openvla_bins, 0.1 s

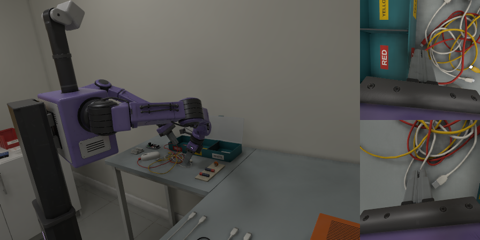R 34 211 1298, -36 84 41, 35 -29 89, 2. L -27 128 1430, 54 83 15, -64 52 -57, 1. Base. Camera 573, -12 -96 -26

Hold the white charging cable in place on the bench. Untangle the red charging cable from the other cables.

128 128 128 128 128 128 1 130 123 134 129 121 130 0 128 128 128
